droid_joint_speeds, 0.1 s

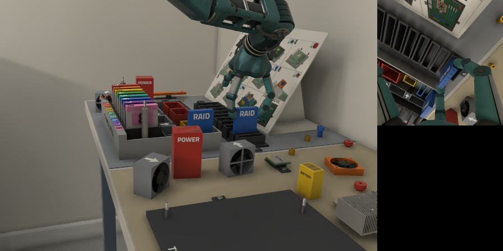R joints -17 30 51 51 -76 89, 499 242 84, -2 17 -99, 12 -98 -17, 115, tips 0 -116 131, 36 21 155, -35 20 154. Torso joints 825. Base. Camera 161 -608 331, 22 92 -32, 98 -22 3

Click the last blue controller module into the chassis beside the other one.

[0.00, -0.15, 0.81, -0.10, -0.43, 0.51, 0.32, 0.000, 0.000, 0.000, 0.000, 0.000, 0.000, 0.000, 0.000, 0.000, 0.000, 0.000, 0.000, 0.00]
